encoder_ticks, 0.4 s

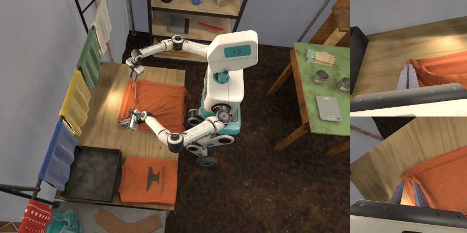R joints 89 18 -83 55 79 -84 -19, 656 -149 872, 21 3 -98, -81 56 -16, 31. L joints 98 39 -119 92 -135 42 79, 675 209 832, 72 -6 -69, -7 -100 1, 3. Torso joints 283. Base. Camera 330 866 2304, -1 -46 -89, -99 -9 6
3057,2251,1103,2669,2950,1090,1828,31,3165,2492,689,3100,515,2526,2941,3,283,0,0,2048

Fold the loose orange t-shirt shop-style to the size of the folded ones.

3060,2243,1075,2654,2974,1096,1647,34,3164,2491,690,3099,515,2526,2942,0,282,0,0,2048
